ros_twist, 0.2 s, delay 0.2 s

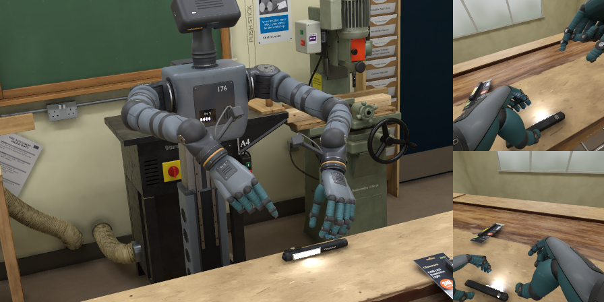R 674 -92 169, -1 57 -82, 100 -4 -4, 41, tips 15 8 124, 15 85 125, 6 44 74, -10 40 66, -22 39 60. L 636 53 69, 2 -43 -90, -100 6 -5, 52, tips 15 -13 124, 21 -80 125, 4 -80 125, -12 -81 122, -27 -83 109. Camera 1873 -595 710, -90 32 -30, 35 93 -7

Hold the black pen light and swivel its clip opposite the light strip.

right_twist: {linear: {x: 0.000, y: 0.002, z: 0.000}, angular: {x: 0.00, y: 0.00, z: 0.00}}
right_gripper: {position: 0.041}
right_thumb: {thumb_x: 0.000, thumb_y: 0.000, thumb_z: 0.000}
right_index: {index_x: 0.000, index_y: 0.000, index_z: 0.000}
right_middle: {middle_x: 0.000, middle_y: 0.000, middle_z: 0.000}
right_ring: {ring_x: 0.000, ring_y: 0.000, ring_z: 0.000}
right_little: {little_x: 0.000, little_y: 0.000, little_z: 0.000}
left_twist: {linear: {x: -0.005, y: -0.010, z: -0.018}, angular: {x: 0.14, y: -0.01, z: 0.00}}
left_gripper: {position: 0.050}
left_thumb: {thumb_x: 0.000, thumb_y: -0.011, thumb_z: 0.000}
left_index: {index_x: 0.000, index_y: 0.010, index_z: 0.000}
left_middle: {middle_x: 0.000, middle_y: 0.008, middle_z: 0.000}
left_ring: {ring_x: 0.000, ring_y: 0.010, ring_z: 0.000}
left_little: {little_x: 0.000, little_y: 0.015, little_z: 0.000}
